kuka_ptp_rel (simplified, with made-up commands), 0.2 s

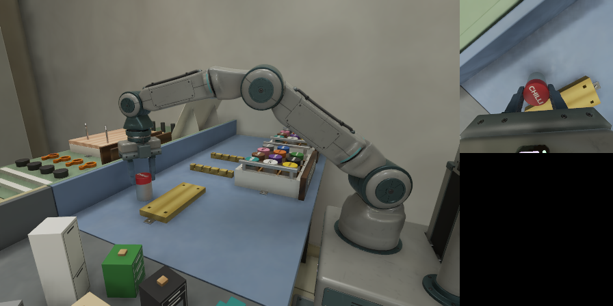R joints -19 48 -10 58 8 75 39, 694 164 67, 0 1 -100, -48 -88 -1, 47. Torso joints 366. Base. Camera 181 673 363, 38 -87 -30, -91 -41 2

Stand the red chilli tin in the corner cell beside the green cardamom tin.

PTP_REL {A1 0.04, A2 -0.56, A3 -0.01, A4 -1.12, A5 -0.07, A6 1.63, A7 0.10}
GRIP(37.7)
